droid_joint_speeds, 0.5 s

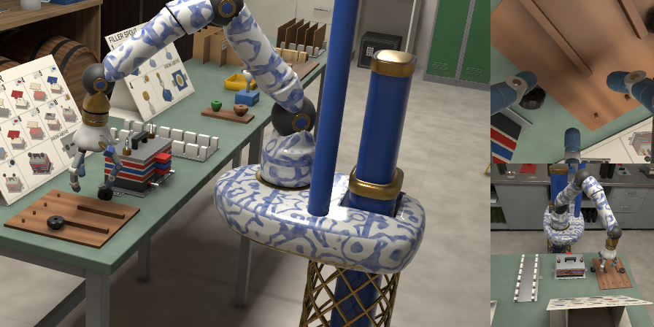R joints -37 31 -2 99 -2 46 14, 472 275 929, 9 0 -100, 92 39 8, 75, tips 0 -46 147, 39 23 146, -39 23 147. Torso joints 529. Base. Camera -324 1637 1635, 27 -89 -38, -94 -32 8

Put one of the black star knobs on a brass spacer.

[-0.04, -0.07, -0.16, 0.11, 0.05, -0.11, 0.43, 0.47, 0.000, 0.000, 0.000, 0.000, 0.000, 0.000, 0.000, 0.000, 0.000, 0.000, 0.000, 0.000, 0.000]
